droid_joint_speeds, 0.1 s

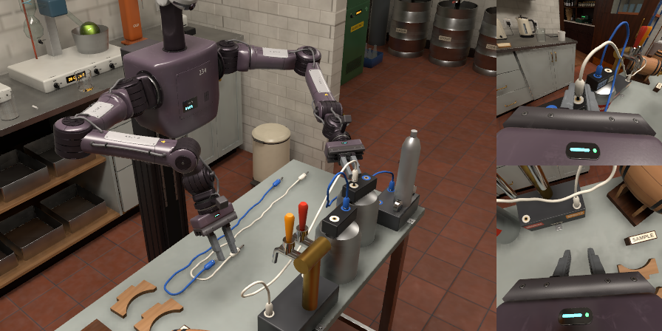R joints 104 69 -110 107 -61 -18 -46, 562 -351 157, 49 -8 -87, -17 -98 -1, 32. L joints 83 47 -100 91 2 -3 -95, 699 65 242, 72 -65 -24, -67 -74 0, 16. Torso joints 762. Base. Camera 1248 -1088 1041, -54 66 -52, 78 63 -2

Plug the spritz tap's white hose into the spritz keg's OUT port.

[-0.01, -0.04, 0.00, -0.05, 0.01, 0.02, -0.01, 0.71, -0.19, -0.10, -0.04, -0.17, 0.18, 0.04, -0.10, 1.00, -0.002, 0.000, 0.000, 0.00]
